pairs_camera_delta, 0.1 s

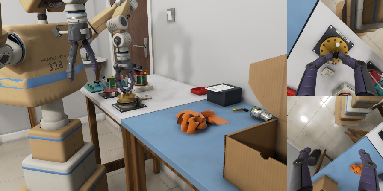R -189 -76 816, 5 96 29, 31 -29 91, 126, tips 0 -74 146, 0 74 147. L -88 -31 1250, 4 95 30, -93 -7 35, 11, tips 0 15 146, 0 -12 145. Base. Camera 1236, -5 -96 -29

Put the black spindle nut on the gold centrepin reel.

R: position x=+0 y=+0 z=+0 | L: position x=+2 y=+0 z=-2 rotation rx=-0.6 ry=-2.7 rz=-1.4 grip=+4 thumb thumb_x=+0 thumb_y=+3 thumb_z=+0 index index_x=+0 index_y=-3 index_z=+0 | base forward=+0 left=+0 turn_left=+0.0
